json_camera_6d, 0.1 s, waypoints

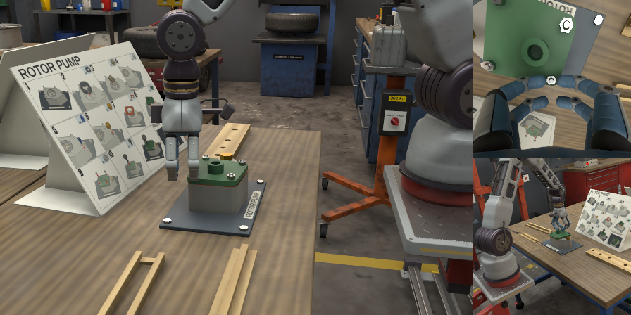R -95 35 864, -1 94 35, 8 35 -93, 15, tips 18 -16 131, 18 15 131, -18 14 130, -18 -14 130. Base. Camera 405, 1 -94 -34
{"arm": {"position": [-0.095, 0.035, 0.864], "rotation": [0.996, -0.017, 0.084, 0.085, 0.346, -0.934], "gripper": 0.015, "thumb": [0.018, -0.016, 0.131], "index": [0.018, 0.015, 0.131], "middle": [-0.018, 0.014, 0.130], "ring": [-0.018, -0.014, 0.130]}, "base": [0.000, 0.000, 0.000]}

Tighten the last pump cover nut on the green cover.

{"arm": {"position": [-0.095, 0.024, 0.864], "rotation": [0.996, -0.016, 0.084, 0.085, 0.346, -0.935], "gripper": 0.015, "thumb": [0.018, -0.016, 0.131], "index": [0.018, 0.015, 0.131], "middle": [-0.018, 0.016, 0.130], "ring": [-0.018, -0.015, 0.131]}, "base": [0.000, 0.000, 0.000]}
